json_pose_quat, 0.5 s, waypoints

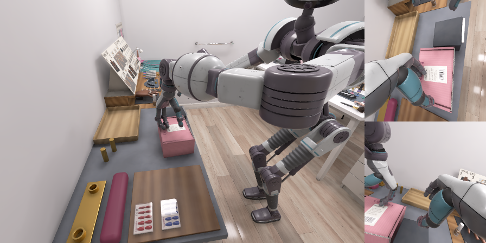R 714 -68 1006, 35 33 -87, 92 6 39, 70, tips 21 13 153, 30 103 155, 5 103 155. L 711 150 928, -28 39 -88, -70 55 46, 79, tips 21 -8 153, 29 -106 155, 6 -108 154. Base. Camera 696 833 1375, -4 -84 -54, -100 4 0
{"right": {"position": [0.714, -0.068, 1.006], "rotation": [0.022, 0.639, 0.728, 0.249], "gripper": 0.070, "thumb": [0.021, 0.013, 0.153], "index": [0.030, 0.103, 0.155], "middle": [0.005, 0.103, 0.155]}, "left": {"position": [0.711, 0.150, 0.928], "rotation": [0.044, 0.408, -0.879, -0.243], "gripper": 0.079, "thumb": [0.021, -0.008, 0.153], "index": [0.029, -0.106, 0.155], "middle": [0.006, -0.108, 0.154]}, "base": [0.000, 0.000, 0.000]}

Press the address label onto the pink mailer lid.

{"right": {"position": [0.715, -0.067, 1.005]}, "left": {"position": [0.710, 0.151, 0.933], "rotation": [0.047, 0.407, -0.879, -0.244], "gripper": 0.093, "thumb": [0.021, -0.003, 0.153], "index": [0.031, -0.121, 0.154], "middle": [0.006, -0.113, 0.154]}}
